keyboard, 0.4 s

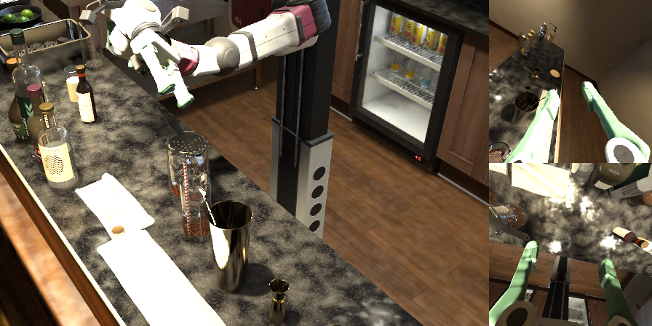R -281 616 1261, 0 100 0, -59 0 81, 100. L -118 503 883, 39 27 -88, -49 -75 -44, 39. Camera 904, 0 59 80, 100 0 0

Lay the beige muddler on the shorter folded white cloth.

L> d38 r57 s2 k8 q4 j3
